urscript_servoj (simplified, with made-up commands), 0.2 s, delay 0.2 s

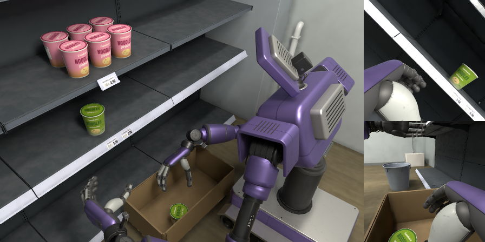R joints 57 -8 -54 72 62 -54 -7, 609 368 270, -46 42 -78, 51 85 15, 140, tips 27 -1 217, 37 165 219, 7 165 219, -22 166 213, -48 168 186. L joints 12 37 55 96 109 -68 24, 658 792 638, 50 -86 -13, -87 -50 -1, 140, tips 26 1 217, 37 -165 220, 7 -165 219, -22 -166 213, -48 -165 188. Torso joints 36. Camera -129 1288 1735, 48 -61 -63, -78 -63 3
right: servoj([0.9887, -0.1326, -0.9424, 1.2584, 1.0868, -0.9449, -0.1185])
right: rq_move(43)
right: set_thumb([0.027, -0.001, 0.217])
right: set_index([0.037, 0.165, 0.219])
right: set_middle([0.007, 0.165, 0.219])
right: set_ring([-0.022, 0.166, 0.213])
right: set_little([-0.048, 0.168, 0.186])
left: servoj([0.2063, 0.6391, 0.9647, 1.6710, 1.9048, -1.1945, 0.4144])
left: rq_move(43)
left: set_thumb([0.026, 0.001, 0.217])
left: set_index([0.037, -0.165, 0.220])
left: set_middle([0.007, -0.165, 0.219])
left: set_ring([-0.022, -0.166, 0.213])
left: set_little([-0.048, -0.165, 0.188])
set_torso([0.036])

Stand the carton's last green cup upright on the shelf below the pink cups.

right: servoj([0.9939, -0.1310, -0.9615, 1.2416, 1.1004, -0.9246, -0.1238])
right: set_middle([0.007, 0.166, 0.219])
right: set_little([-0.048, 0.168, 0.187])
left: servoj([0.2072, 0.6362, 0.9628, 1.6683, 1.9055, -1.1945, 0.4094])
left: rq_move(42)
left: set_little([-0.048, -0.168, 0.187])
